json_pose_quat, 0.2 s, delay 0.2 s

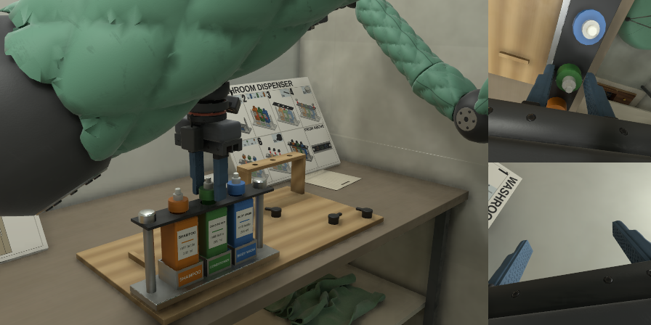R 936 -288 467, 60 76 -25, -18 44 88, 110. L 612 246 170, -1 -1 -100, -100 -8 1, 41. Base. Camera 7 753 444, 69 -67 -28, -70 -72 0
{"right": {"position": [0.936, -0.288, 0.467], "rotation": [0.318, 0.099, 0.786, 0.521], "gripper": 0.110}, "left": {"position": [0.612, 0.246, 0.170], "rotation": [0.006, 0.735, -0.678, 0.001], "gripper": 0.041}, "base": [0.000, 0.000, 0.000]}

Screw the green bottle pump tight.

{"right": {"position": [0.937, -0.288, 0.467], "rotation": [0.318, 0.099, 0.785, 0.522]}, "left": {"position": [0.613, 0.246, 0.169], "rotation": [0.002, 0.739, -0.673, 0.000], "gripper": 0.001}}
